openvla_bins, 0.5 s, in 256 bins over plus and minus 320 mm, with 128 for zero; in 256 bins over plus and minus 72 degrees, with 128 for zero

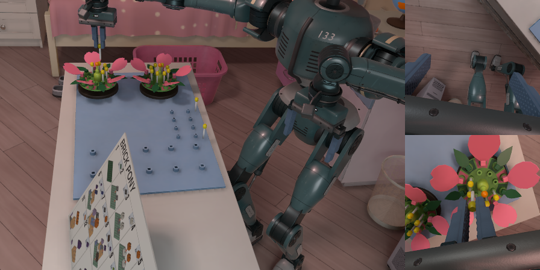R -339 -300 1410, -9 79 61, -99 -11 -1, 11. L 246 18 999, -10 78 61, -66 -51 55, 110. Base. Camera 858, 10 -78 -61

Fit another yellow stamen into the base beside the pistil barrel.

109 142 150 128 126 126 0 128 128 128 128 128 128 255 128 128 128
